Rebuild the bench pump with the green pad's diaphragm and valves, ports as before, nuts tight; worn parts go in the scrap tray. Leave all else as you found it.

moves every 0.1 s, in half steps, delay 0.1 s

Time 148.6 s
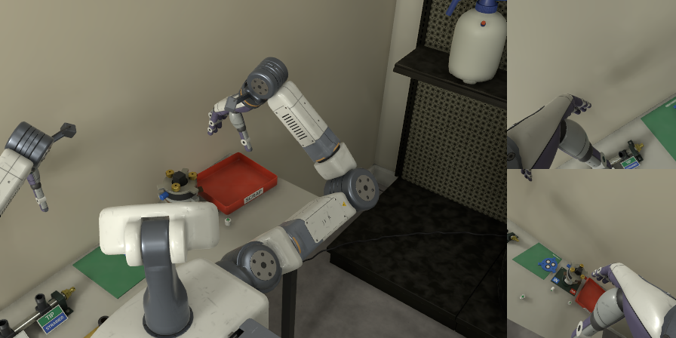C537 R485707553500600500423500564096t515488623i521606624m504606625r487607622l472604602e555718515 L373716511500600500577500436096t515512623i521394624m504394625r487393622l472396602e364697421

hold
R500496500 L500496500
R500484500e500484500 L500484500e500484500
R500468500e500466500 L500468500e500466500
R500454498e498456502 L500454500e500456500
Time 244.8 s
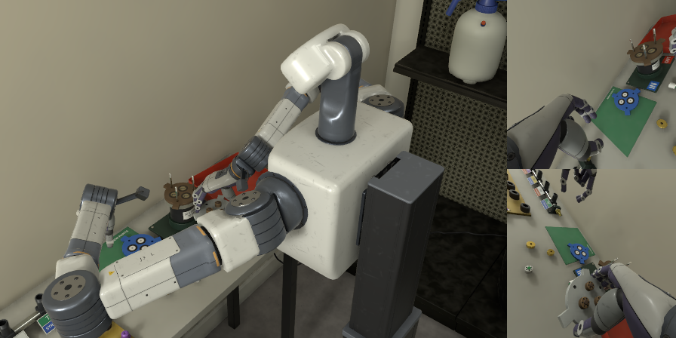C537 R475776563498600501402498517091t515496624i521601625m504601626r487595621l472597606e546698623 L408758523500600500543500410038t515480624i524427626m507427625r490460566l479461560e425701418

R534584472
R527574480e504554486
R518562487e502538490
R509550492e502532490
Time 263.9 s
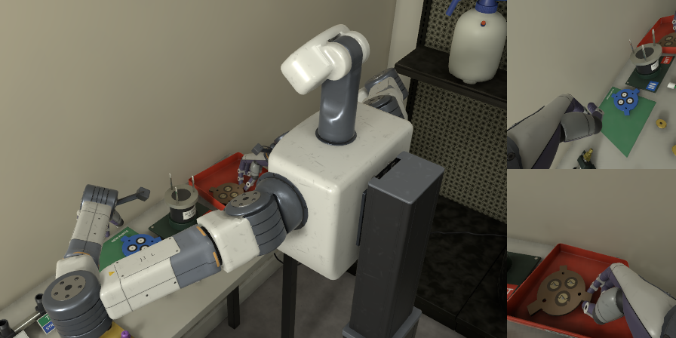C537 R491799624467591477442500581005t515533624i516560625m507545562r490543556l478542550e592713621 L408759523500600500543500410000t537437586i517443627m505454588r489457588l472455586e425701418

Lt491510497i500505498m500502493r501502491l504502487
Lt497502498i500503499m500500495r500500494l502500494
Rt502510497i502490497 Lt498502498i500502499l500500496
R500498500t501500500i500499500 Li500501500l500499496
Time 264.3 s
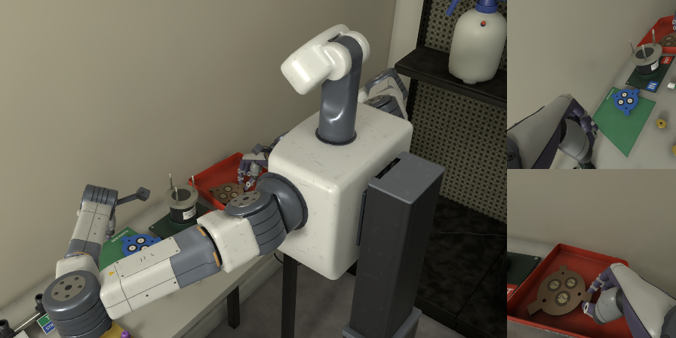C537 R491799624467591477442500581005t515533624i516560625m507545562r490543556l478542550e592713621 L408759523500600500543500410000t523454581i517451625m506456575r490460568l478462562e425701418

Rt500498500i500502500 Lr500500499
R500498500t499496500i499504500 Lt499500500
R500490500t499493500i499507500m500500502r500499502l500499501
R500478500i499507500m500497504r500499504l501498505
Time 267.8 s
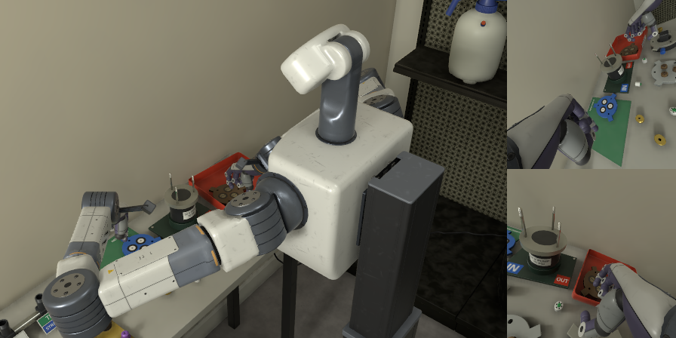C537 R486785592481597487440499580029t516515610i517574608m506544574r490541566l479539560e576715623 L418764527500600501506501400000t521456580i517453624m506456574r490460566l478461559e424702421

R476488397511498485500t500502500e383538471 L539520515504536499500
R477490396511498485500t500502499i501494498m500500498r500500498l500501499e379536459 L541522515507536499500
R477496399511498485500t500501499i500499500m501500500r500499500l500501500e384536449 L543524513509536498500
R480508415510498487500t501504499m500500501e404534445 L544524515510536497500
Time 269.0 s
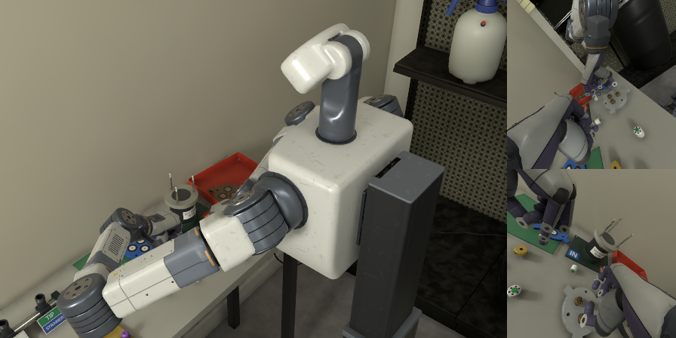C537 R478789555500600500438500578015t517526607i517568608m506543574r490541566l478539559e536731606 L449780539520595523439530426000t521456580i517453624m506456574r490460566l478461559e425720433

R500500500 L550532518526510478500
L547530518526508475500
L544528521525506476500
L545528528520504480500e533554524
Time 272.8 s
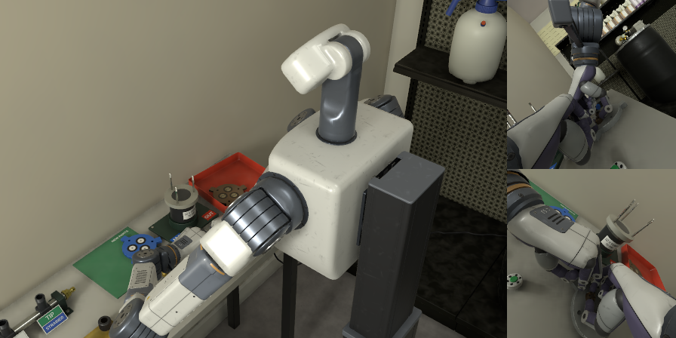C537 R478802555500600500437500577006t518531606i519560608m506543571r490540563l479539557e538735604 L470799551546575547447566447000t521456580i517452625m506456574r490460566l478461559e442749444

Rm500500497l500500498 L499508498
R501500502m500500497r500500497l500500498 L500510497
R503500503m500500497l500500498 L500512497
R501498504t503522486i505478484m500500497r499500497l500501498 L500512497i501504499
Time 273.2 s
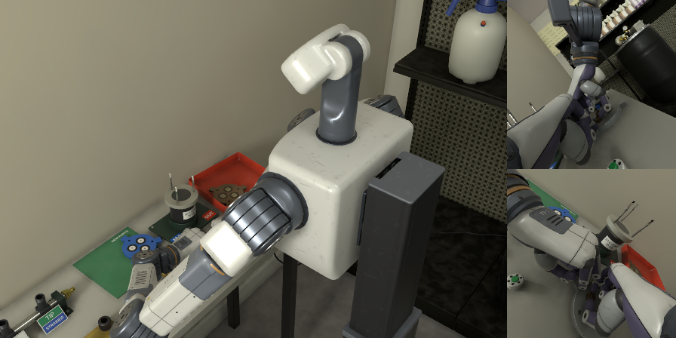C537 R478802555500600500437500577005t517532607i518560609m506543567r491540560l479539554e538735604 L470800551546575547447566447000t521456580i517449626m506456574r490460566l478461559e442749444

Rt503517490i504482488m500500497l500501498 L500514497e497498503
R500496503t502513493i503486491m500500497r500501497l500501498
R500494503t502513492i503485491r500501498l500501498 Li501507498
R498492501t501512493i502487492m500501498 L500512497i501508497
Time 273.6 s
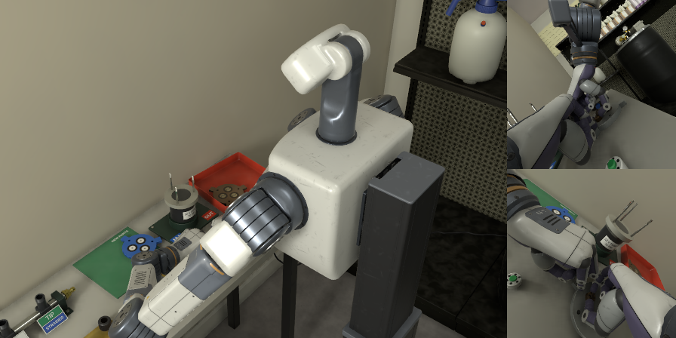C537 R478801555500600500437500577005t518531607i520560609m506544564r490541557l479541552e538735604 L470800551547575547447566447000t521456580i517447626m506456574r490460566l478461559e441748444

R500494500t501514492i500486491r500502499l500501499 Li501509497
R500494500m500501499
R500492500t501516491i502484490m500501500 Li502513496
R500490500t501518489i502482488
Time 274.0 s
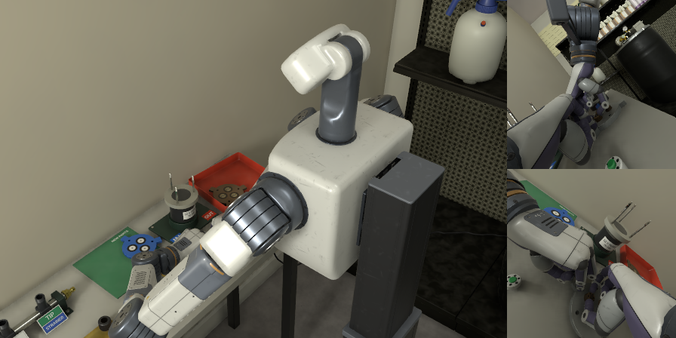C537 R478800555500600500437500577006t518531608i520559609m506545562r490543556l478542550e538735604 L470800550547575547447566447000t521456580i516447626m506456574r490460566l478461559e441748444

R497488500t502520487i502480486 Li502511496
R497490500t502521486i502480485 Li502511496
Li502511496
Rt502519487i503481487 L497516497
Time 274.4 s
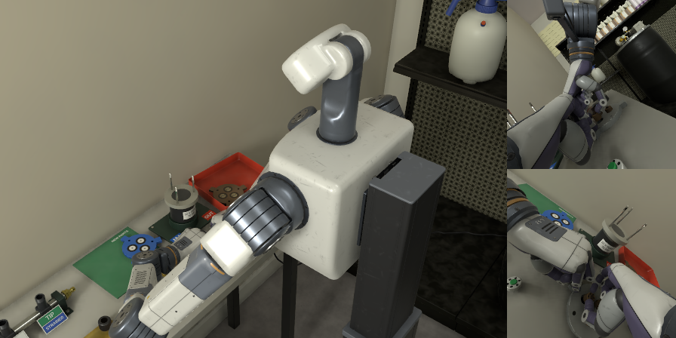C537 R478798555500600500437500577006t518531608i518559609m506545562r490543556l478542550e538734605 L470800551547575547447566447000t521456580i517452625m506456574r490460566l478461559e441748444

R498500501t501515490i503485491m500500499r499501499
Rt500512492i502489493 Li501508497
hold
Rm500500501
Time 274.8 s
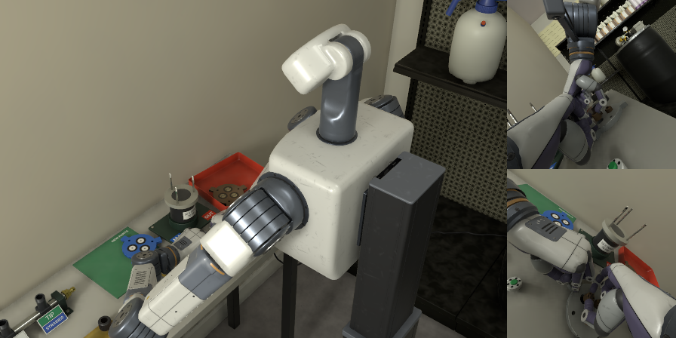C537 R478798555500600500437500577006t519531608i518560609m506545562r490543555l478542550e538734605 L470800551547575547447566447000t521456580i517452624m506456574r490460566l478461559e441748444

R497502503
hold
hold
hold
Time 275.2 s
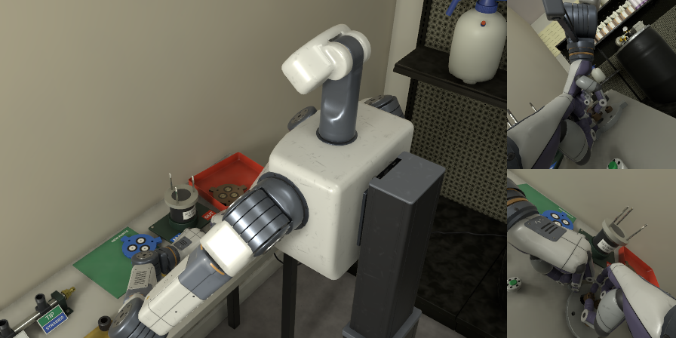C537 R478798555500600500437500577006t519531607i518560609m506545563r490543555l478542550e538734605 L470800551547575547447566447000t521456580i517452625m506456574r490460566l478461559e441748444

Li501507497
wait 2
R500490503t499509495i502490495r500500501 L500514500i501507497
R500474506t499507495i502491495 L503510503
R502466524t499506496i502492496e507472523 L504506505i501507497
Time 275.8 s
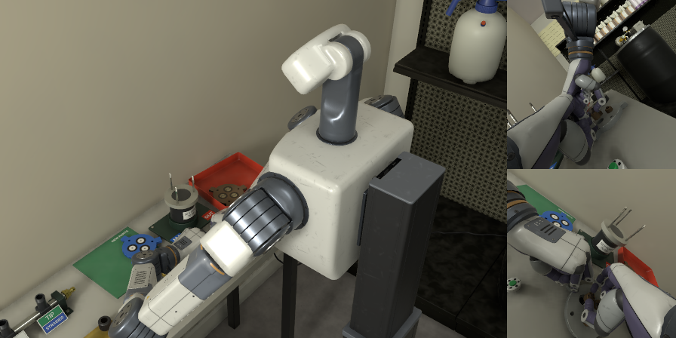C537 R478796556500600500437500577006t518531607i518560609m506545563r490543556l478542550e538734605 L470799551547575547447566447000t521456580i517453624m506456574r490460566l478461559e441748444

R509466550t499505496i501493496 L505502506i501507497
R514474575500496500500t499505497 L506498508i501507497
R519486594t499504497 L508496509
R520494604500496500500i501493496e578450549 L506490508i501504498
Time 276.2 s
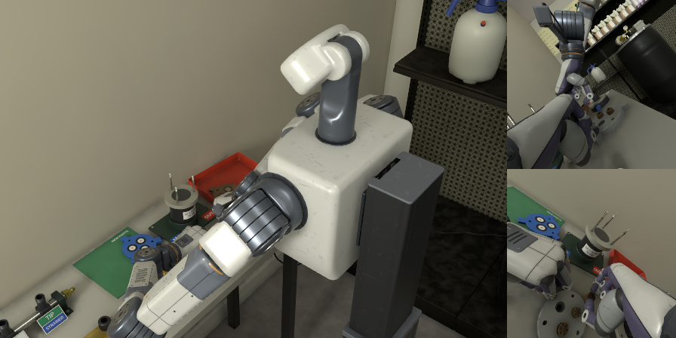C537 R480790568500600500435500576006t518532607i518560609m506545563r490543556l478542550e544727612 L471799552546575547447566447000t521457581i518458622m506456574r490460566l478461559e441748445

R523498604500496500500l500500501e577450542 L503480503i500502499
R521498605500496500500i501494497e579452535 L500474500i500499501
R520500604500496500500 L500472500i499497501
R521504605500494500500t500503498m500500501 L504470502500498500500i500498501
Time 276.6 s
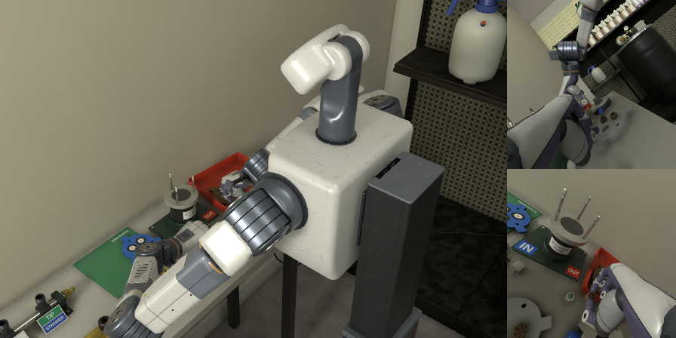C537 R485789590500600500433500575006t517532607i518560609m506545563r490543556l478542551e561717622 L472794553546576546447565446000t521457580i518457623m506456574r490460566l478461559e439747444

R522506607 L510468502500492500500i499496501
R521508603500496500500r500499500e557468509 L520480502500484500500i499497501
R521510603500496500500t500504497i501493496e546470505 L528498502500476500500
R519512599500496500500t500503498i501494497e538480502 L531508503502474499500
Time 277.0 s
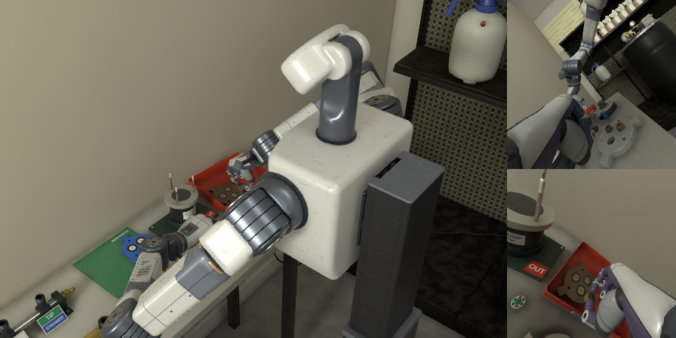C537 R489791613500600500431500572006t517532607i518560609m506545563r490543556l478542551e576710625 L475789553542576550451565442000t521456580i518454624m506456574r490460566l478461559e438745441

R519518591500496500500t500504497i501493496e530484501 L531514503502474499500
R514528569t500505497i502492496 L524514503500480500500
R509538548501498502500t500506497m500500499r500501499 L517510501500486500500
R505542522t500505497 L510504502500492500500
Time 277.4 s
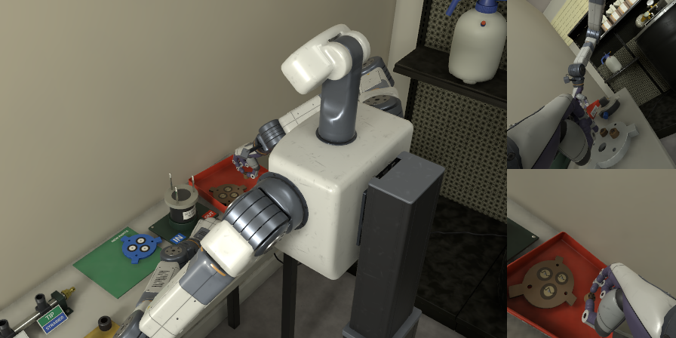C537 R493796631500600499429500570006t517532607i518560609m506545563r490543556l478542551e582706625 L480792554533576556462565435000t521456580i517454624m506456574r490460566l478461559e443748436

R501534507t500503498i501494497 L503502500
R499522498i500494497m500499501r500500501
Rr500499501
Rt500504498
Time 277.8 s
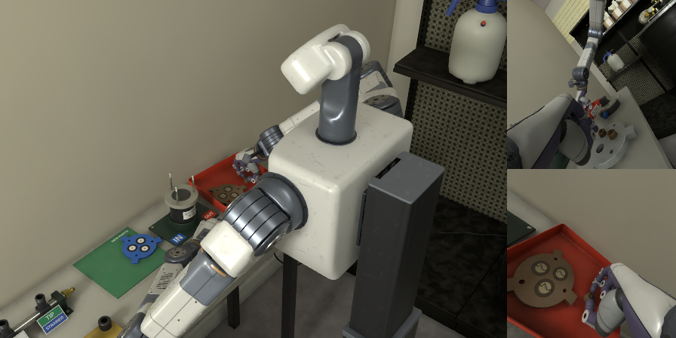C537 R493801632499600500429500570006t517532607i518560609m506545563r490543556l478542551e581709624 L481792554532576557463566434000t521456580i517454624m506456574r490460566l478461559e444749435

Rt501505497i502492496
Ri502491496m500501499r500500499
Rt501506496i502491495
Rt500508496i501490495r500501499
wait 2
R503506500
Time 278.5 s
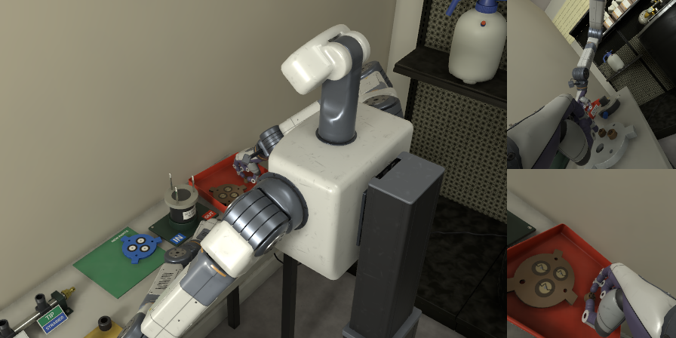C537 R493801632499600500429499570006t517532607i518561608m506545563r490543556l478542551e581709624 L481792554532576557463566434000t521456580i517454624m506456574r490460566l478461559e444749435

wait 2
Rt501505498i502493497 L501512502500506500500
R501504502t500502499i500498499 L503524500500510500500
Rt500499500i500501500 L502528499500508500500
R500500500t500496501i499504500 L500524500500504500500
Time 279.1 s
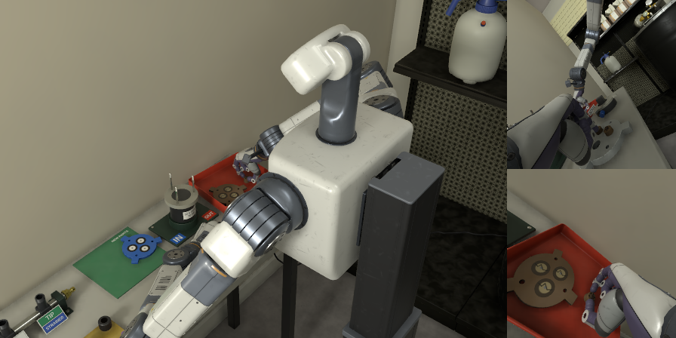C537 R493801633499600500429500570006t517532607i518561608m506545563r490543556l478542551e581709624 L481795554534576556461566436000t521456580i517454624m506456574r490460566l478461559e445750436

R502488499t499494500i499507500m500500501 L500514500
R500472497t500494500i499507499m500499505r500500503l500500503
R500460487t500498499m500499506r500498506l501498505
R495458470500496500500i500501500m500500506r500496505l501497504 L500500500
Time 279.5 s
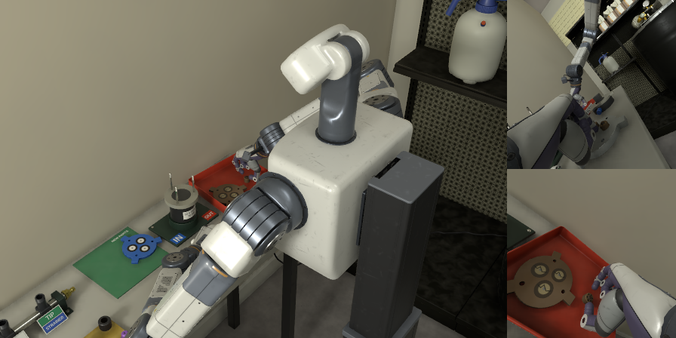C537 R493798632500600500429500570016t517525607i517568608m506545566r490543558l478542553e582708624 L481798554535575556460566436000t521456580i517454624m506456574r490460566l478461559e447752437

R493468446500492500500m500500506r500498505l501498504e497488503
R489478422500492500500m500499505r500501503l501499504
R486486407500490500500r500501503l500500503
R486494399499488498500r500500502l500500502
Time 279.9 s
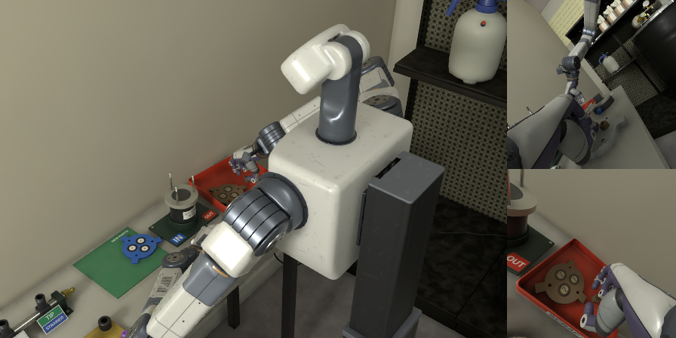C537 R491791619499600500425499566015t517526606i517568608m506544573r490541564l479539558e582706625 L481798554535575556460566436000t521456580i517454624m506456574r490460566l478461559e447752437

R485494395499488498500m500500501e462518498
R486494397500488500500r500499501e455520496
R486496397500488500500e451524495
R486496397500488500500e445528491
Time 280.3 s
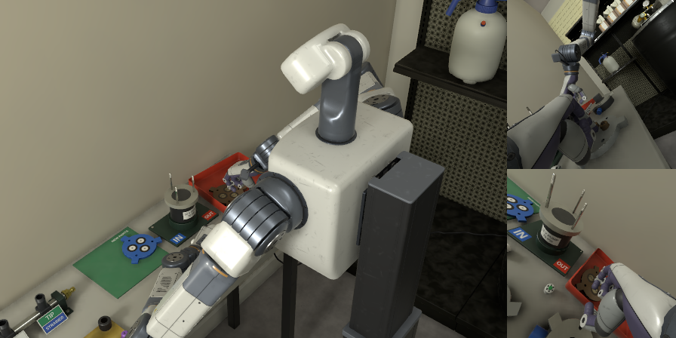C537 R488790597500600500419500559015t517526606i517568608m506543574r490540566l478539560e575710624 L481798554535575556460566436000t521456580i517454624m506456574r490460566l478461559e447752437

R486496397500488500500e440530488
R487496395499488498500e436532483
R487500401499488498500e434534478
R488506408500488500500e435536473
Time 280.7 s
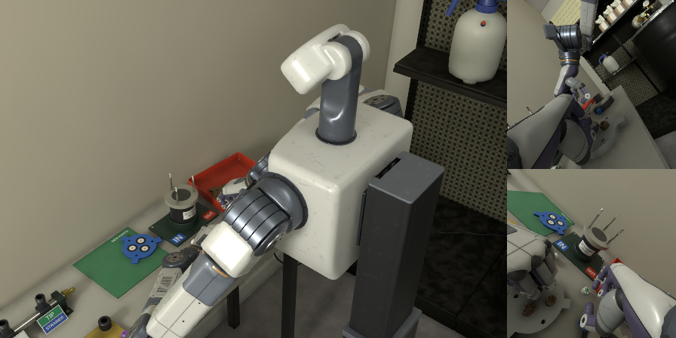C537 R485789574500600500415500552015t517526606i517568608m506543574r490540566l478539560e562717622 L481798554535576555460566436000t521456580i517454624m506456574r490460566l478461559e447752437

R491526434500492500500e454538474
R493542461500496500500e473534478
R498550486e491528484
R502546496e501522489
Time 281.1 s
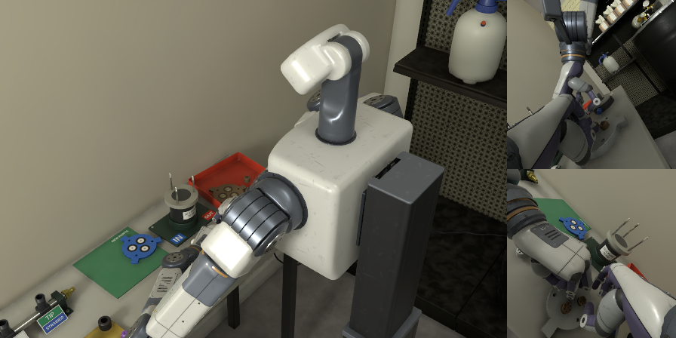C537 R483795562500600500412500548015t517526606i517568608m506543574r490540566l478539560e552724616 L481798554535575556460566436000t521456580i517454624m506456574r490460566l478461559e447752437

R500536500
R500526500
R500514500
hold
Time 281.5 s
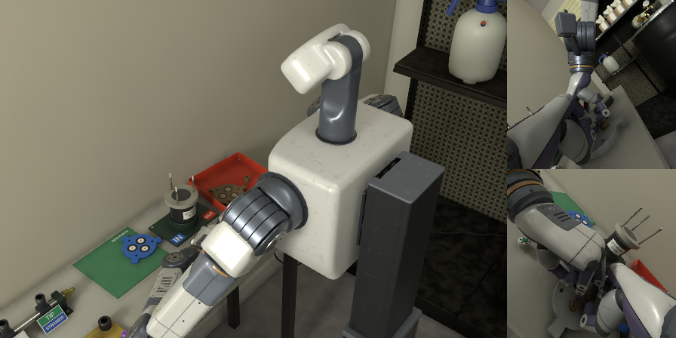C537 R484802561500600500412500548015t517526606i517568608m506543574r490540566l478539560e552728614 L481798554535575556460566436000t521456580i517454624m506456574r490460566l478461559e447752437

hold
hold
hold
hold
R502498499
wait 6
Rt501505501i501495500 L500506500
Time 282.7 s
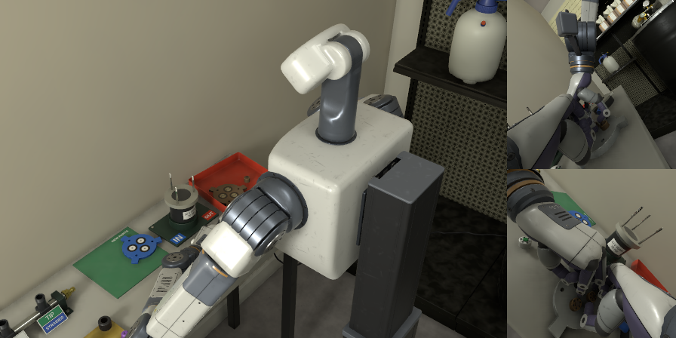C537 R484802561500600500412500548015t517526606i517568608m506543574r490540566l478539560e552729614 L481798554535575556460566436000t521456580i517454624m506456574r490460566l478461559e447752437

R500500500500498500500 L500510497
Rt500504500i500495500 L500512497e500502500
Ri500495500 L500508497i500498501
R500500503t499497500i500495500 L499508498
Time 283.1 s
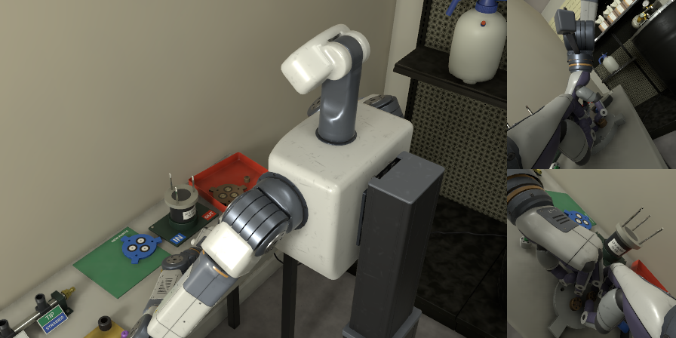C537 R484802561500600500412500547008t518530607i518563608m506543574r490540566l478539560e553728614 L481799554535575556460566436000t521456580i517453624m506456574r490460566l478461559e448752437

Rt500496500i501494500
Rt501507497i502493496m500500499r500500499l501500499
Rt502514494i503488492m500500497r500500497l501500497 L500504500
Ri502490493 Li500503499
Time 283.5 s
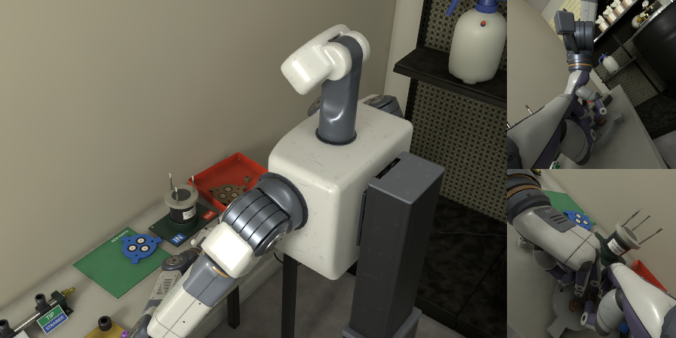C537 R484802562500600500412500547007t518530606i519559608m506543574r490540565l479539559e553728615 L481800553535575556460566436000t521456580i517450625m506456574r490460566l478461559e447752437

Rt501512495i501489493m500500497r500500497l501500497 L499508498
Rm500500497r500500497l501500497 L499510498i500503499
R500498503i502487493m500500497 L500512497i500504499
Rt502512494i503486492m500500497r500500497l500500498 L499514498i501505498
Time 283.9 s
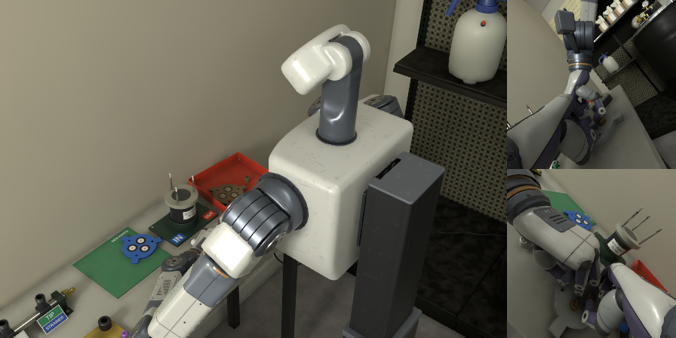C537 R484802561500600500412500547006t517531607i518560609m506544569r490540561l479539555e553728615 L481800553535575556460566436000t521456580i517449626m506456574r490460566l478461559e448752436

R500498503t501511494i502487492m500500497l500500498 L499514498i501506498
R498496501m500500497r500501497 L500516497
R500494503t500513493i499486491m500500497l500501498
R500494503t501516491i502483489m500500497 Li501506498
